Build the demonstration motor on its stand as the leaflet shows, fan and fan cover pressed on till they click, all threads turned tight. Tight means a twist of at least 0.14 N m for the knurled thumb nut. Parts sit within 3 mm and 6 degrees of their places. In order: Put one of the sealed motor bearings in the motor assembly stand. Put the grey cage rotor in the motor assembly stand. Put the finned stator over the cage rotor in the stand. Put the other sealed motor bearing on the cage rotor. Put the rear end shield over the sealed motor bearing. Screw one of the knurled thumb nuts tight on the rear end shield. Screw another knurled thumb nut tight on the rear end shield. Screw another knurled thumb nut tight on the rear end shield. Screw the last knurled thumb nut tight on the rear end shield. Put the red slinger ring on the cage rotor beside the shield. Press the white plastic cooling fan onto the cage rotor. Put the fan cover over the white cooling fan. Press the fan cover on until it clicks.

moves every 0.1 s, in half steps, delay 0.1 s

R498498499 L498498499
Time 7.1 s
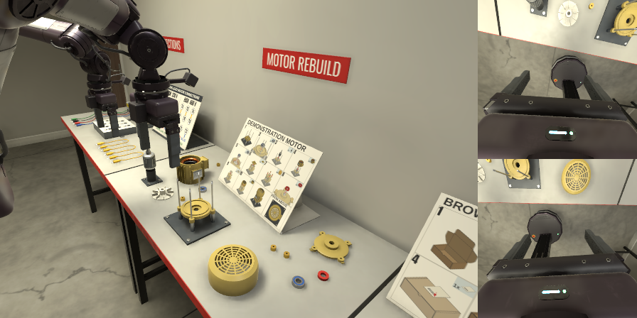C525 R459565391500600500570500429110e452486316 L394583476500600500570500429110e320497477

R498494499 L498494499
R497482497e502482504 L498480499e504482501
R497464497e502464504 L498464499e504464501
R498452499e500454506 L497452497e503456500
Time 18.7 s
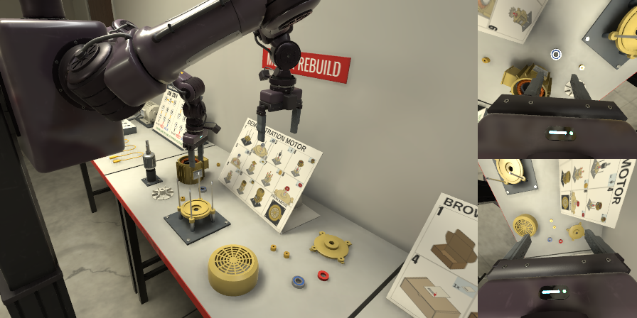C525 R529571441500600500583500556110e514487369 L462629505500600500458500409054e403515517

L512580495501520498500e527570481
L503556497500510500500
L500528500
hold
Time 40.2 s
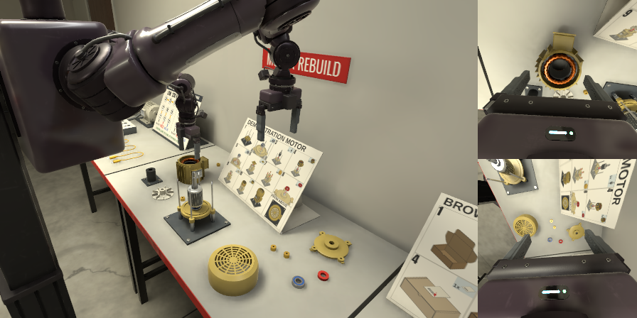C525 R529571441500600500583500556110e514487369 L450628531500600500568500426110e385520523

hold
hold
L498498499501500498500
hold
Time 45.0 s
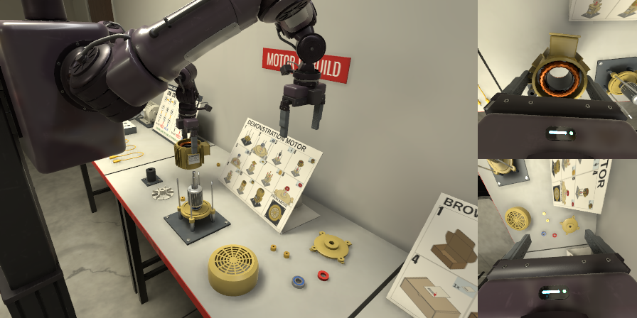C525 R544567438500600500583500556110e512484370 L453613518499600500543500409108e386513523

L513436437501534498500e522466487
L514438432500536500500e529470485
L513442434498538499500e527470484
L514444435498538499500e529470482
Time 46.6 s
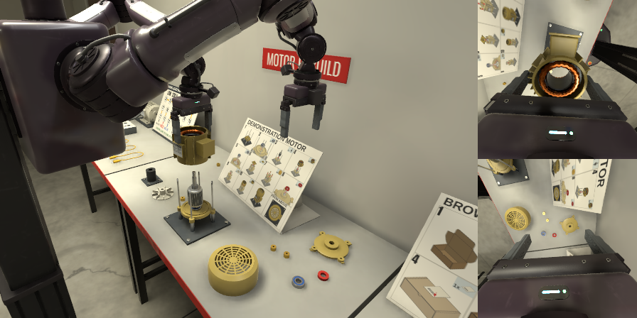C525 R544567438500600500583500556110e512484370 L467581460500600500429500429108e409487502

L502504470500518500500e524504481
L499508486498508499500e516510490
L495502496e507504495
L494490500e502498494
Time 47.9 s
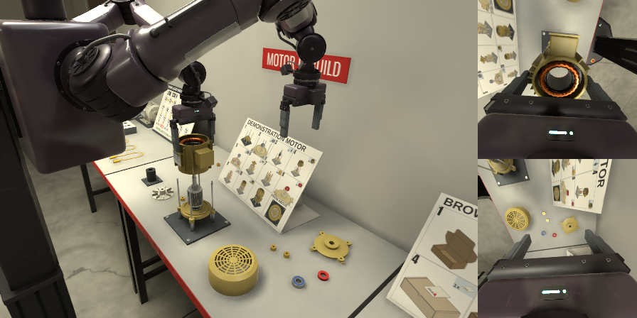C525 R544567438500600500583500556110e512484370 L468585454500600500422500438108e415488499

Le501494496
Le501494496
Le501494496
L494490500e502496494
L494502500e505502494
L494514500e510510495
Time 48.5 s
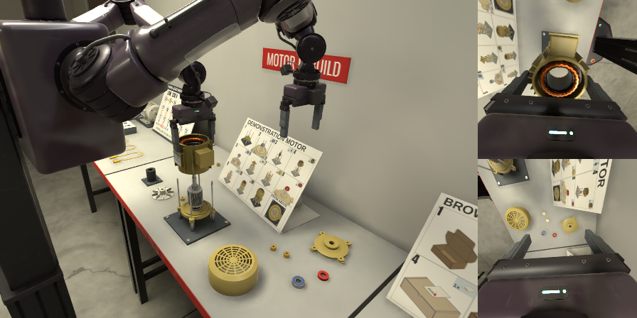C525 R544567438500600500583500556110e512484370 L468586454500600500422500438108e415488499

L496522499499500502500e515518495
L496526499e515520498
L496528499e514518496
L493528499e514520496
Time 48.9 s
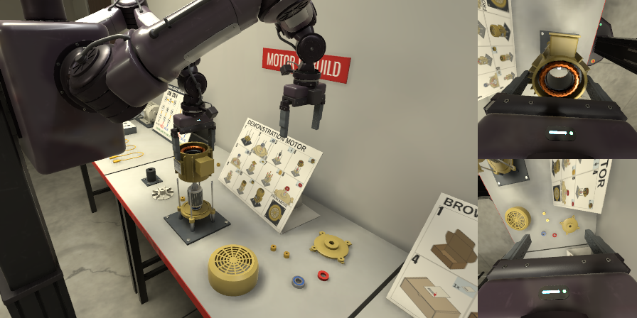C525 R544567438500600500583500556110e512484370 L469593454499600500422499438108e418492499

L494526498e514522496
L494526500e514524496
L496528499e514520493
L496526499e512520495
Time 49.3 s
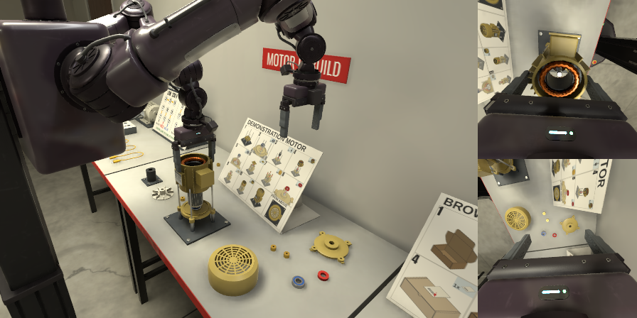C525 R544567438500600500583500556110e512484370 L468603454499600500422499438108e421498499

L496522499500500500500e512522495
L496516499e510516495
L494508500e507506492
L494498500e504504495
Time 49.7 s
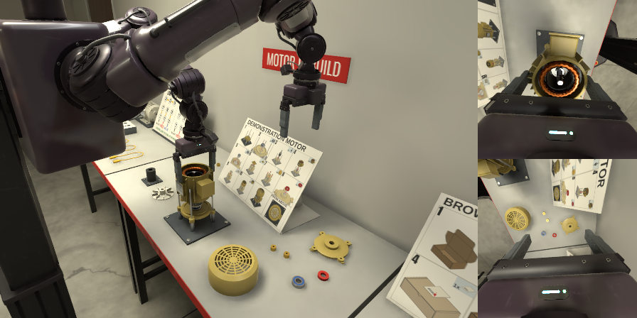C525 R544567438500600500583500556110e512484370 L468613454499600500422500438108e424503498

L496488499e501502498
Le503496497
Le501494496
Le501494496
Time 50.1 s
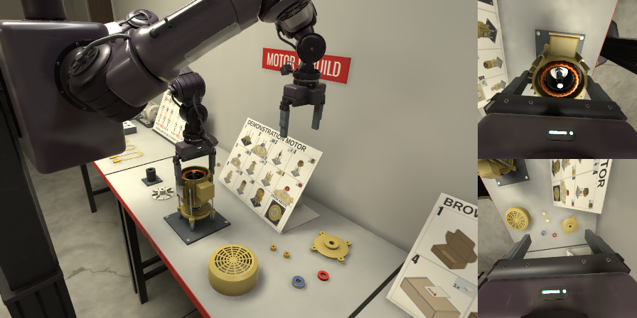C525 R544567438500600500583500556110e512484370 L468614454499600500422499438108e424504498

Le501494496
Le501494496
L494484500e498496499
Le500494497
L494484500e500496497
Le500494497
Le501494496
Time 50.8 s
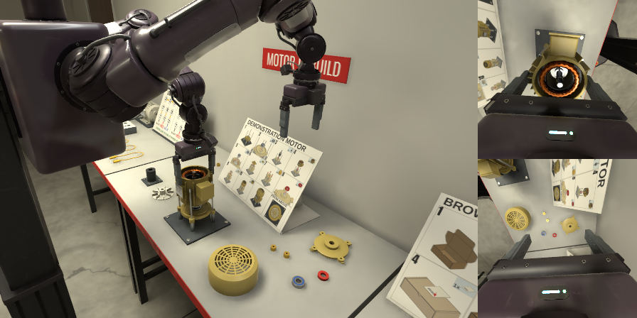C525 R544567438500600500583500556110e512484370 L468614454499600500422500438108e424504498

Le501494496
Le501494496
L496486499e502496494
L496500499e505504494
L496514499e508514494
L496520499e510522495
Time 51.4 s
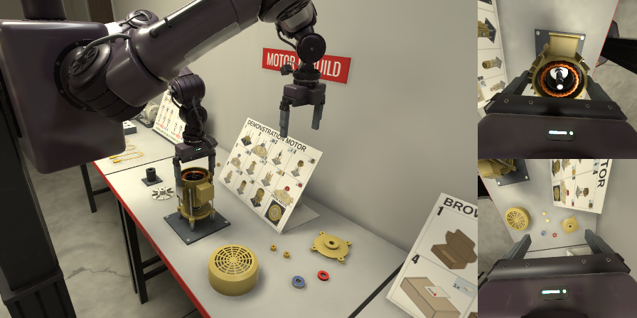C525 R544567438500600500583500556110e512484370 L468616454499600500422500438108e424505498

L497516500e509516492
L497510500e508510491
L494504500e505508494
L496498499e505508494
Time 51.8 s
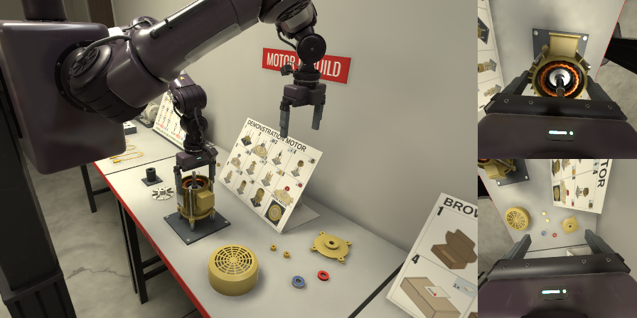C525 R544567438500600500583500556110e512484370 L468623454499600500422500438108e426509497

L496496499e504506495
L494494500e501506498
L494490500e501498496
Le504498495
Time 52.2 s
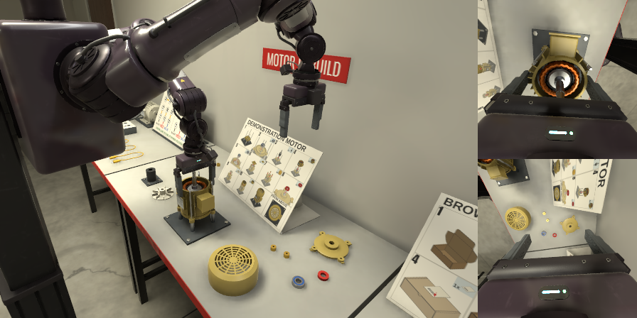C525 R543567438500600500583500556110e512484370 L468624454500600501422500438108e426511497

hold
L494504500500500500510
hold
hold
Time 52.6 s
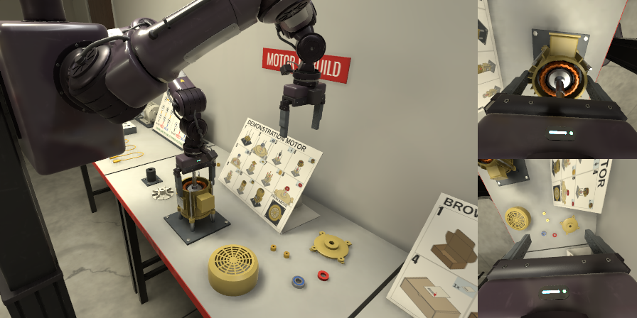C525 R543567438500600500583500556110e512484370 L468624454500600500422500438108e426510497

hold
hold
hold
hold
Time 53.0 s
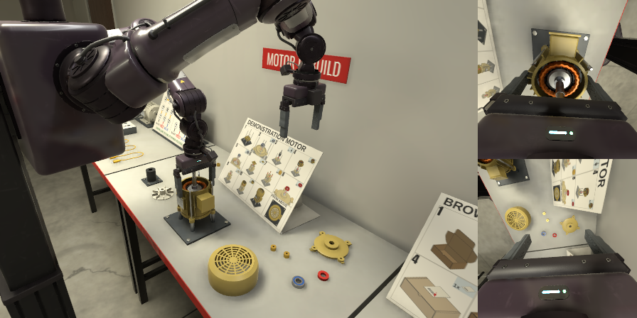C525 R544567438500600500583500556110e512484370 L468625454500600500422500438110e426511497

hold
hold
hold
R496520483 L497474500
R495546466500500500460 L497448500e490466502
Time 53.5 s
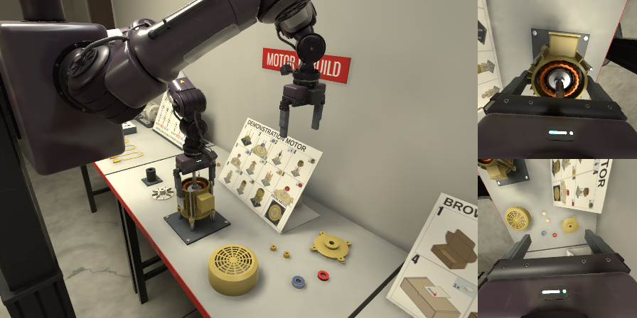C525 R544567437500600500583500556110e512484370 L468624454499600500422500438110e426511497

R496572446500500500460 L497432500e485456505
R498590435500500500460 L495424506e478452507
R497600431e521564449 L484422534
R494602431501500498460e520582443 L470426564
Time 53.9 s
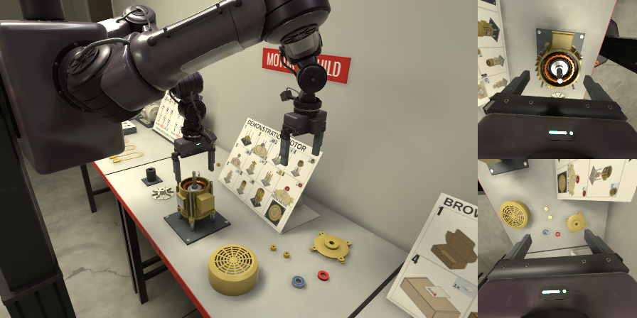C525 R544588423499600500583501556093e517495357 L467607457500600501422500438110e419498500

R493600432500500497461e513582442 L459438589
R495600432e505576449 L453452602
R497600431500500500500e498570453 L452464607
R497602428e493570454 L452472607
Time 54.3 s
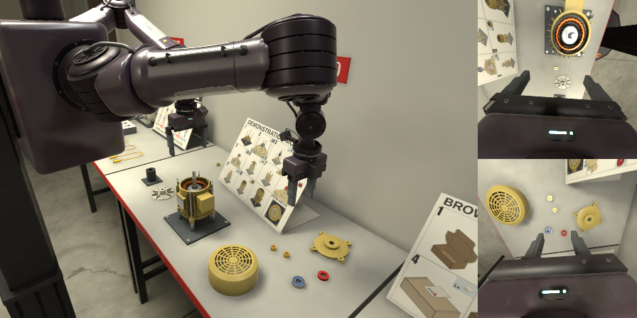C525 R543611408500600500583500556054e518513345 L457596479500600500422500438110e400490511

R497604431e492566461 L452478607
R497604434e491550476 L451480608
R497604442 L452486610e424516526
R497602455 L451494611e432528526
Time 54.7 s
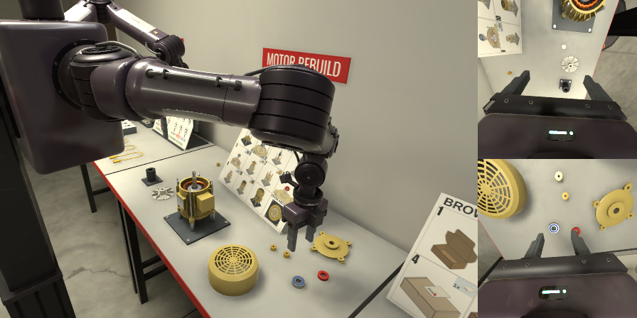C525 R543635393500600500583500556054e516524338 L448591503500600500422500438110e381490517

R497582470e505532512 L452510607e443534522
R496556486 L457524595500500500500e457538519
R497528495 L469536563e480534514
R498506499 L484536531e499530510
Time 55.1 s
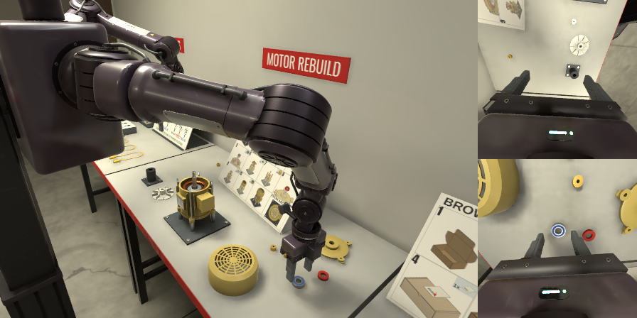C525 R543649389500600500583500556054e516528340 L439595522500600499422500438110e371496520

L494522510e505522507
L497506500
hold
hold
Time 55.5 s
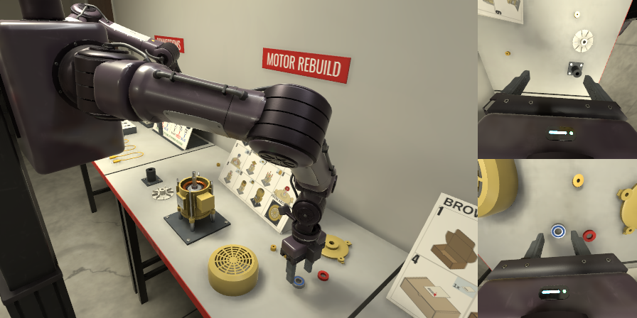C525 R543649389500600500583500556054e516529340 L438599524500600500422500438110e370500522

hold
hold
R499498502 L500500500
R500498503
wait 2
